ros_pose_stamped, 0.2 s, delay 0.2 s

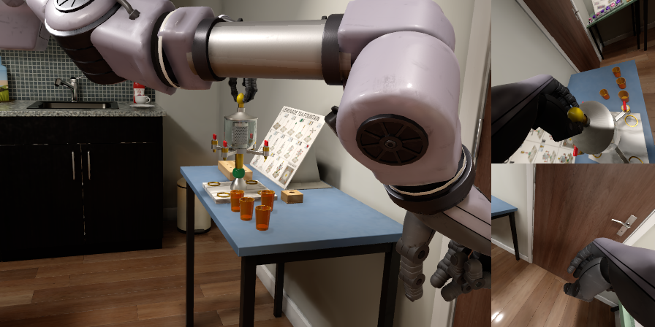R 468 -706 236, 3 26 -96, 100 2 4, 19, tips 14 30 125, 22 64 125, 5 63 125, -11 40 66, -27 38 60. L 630 401 330, 1 1 -100, -57 82 0, 23, tips 14 -26 124, 22 -64 125, 5 -63 125, -12 -42 57, -27 -39 52. Base. Camera 160 -1033 440, 32 92 -21, 95 -32 3
right_pose: {position: {x: 0.4677, y: -0.7062, z: 0.2363}, orientation: {x: -0.692, y: -0.709, z: -0.108, w: 0.081}}
right_gripper: {position: 0.0188}
right_thumb: {thumb_x: 0.0144, thumb_y: 0.0298, thumb_z: 0.1246}
right_index: {index_x: 0.0220, index_y: 0.0639, index_z: 0.1252}
right_middle: {middle_x: 0.0050, middle_y: 0.0632, middle_z: 0.1254}
right_ring: {ring_x: -0.0113, ring_y: 0.0402, ring_z: 0.0660}
right_little: {little_x: -0.0271, little_y: 0.0378, little_z: 0.0597}
left_pose: {position: {x: 0.6302, y: 0.4009, z: 0.3297}, orientation: {x: -0.300, y: 0.954, z: 0.003, w: 0.005}}
left_gripper: {position: 0.0229}
left_thumb: {thumb_x: 0.0143, thumb_y: -0.0258, thumb_z: 0.1241}
left_index: {index_x: 0.0220, index_y: -0.0645, index_z: 0.1254}
left_middle: {middle_x: 0.0050, middle_y: -0.0629, middle_z: 0.1252}
left_ring: {ring_x: -0.0117, ring_y: -0.0417, ring_z: 0.0566}
left_little: {little_x: -0.0275, little_y: -0.0389, little_z: 0.0523}
base: {forward: 0.0000, left: 0.0000, turn_left: 0.000}

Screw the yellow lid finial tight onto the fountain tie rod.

right_pose: {position: {x: 0.4674, y: -0.7066, z: 0.2363}, orientation: {x: -0.692, y: -0.709, z: -0.107, w: 0.081}}
left_pose: {position: {x: 0.6278, y: 0.4004, z: 0.3304}, orientation: {x: -0.093, y: 0.996, z: 0.000, w: 0.000}}
left_gripper: {position: 0.0081}
left_thumb: {thumb_x: 0.0163, thumb_y: -0.0423, thumb_z: 0.1193}
left_index: {index_x: 0.0211, index_y: -0.0549, index_z: 0.1226}
left_middle: {middle_x: 0.0050, middle_y: -0.0549, middle_z: 0.1219}
left_ring: {ring_x: -0.0117, ring_y: -0.0430, ring_z: 0.0559}
left_little: {little_x: -0.0274, little_y: -0.0397, little_z: 0.0510}
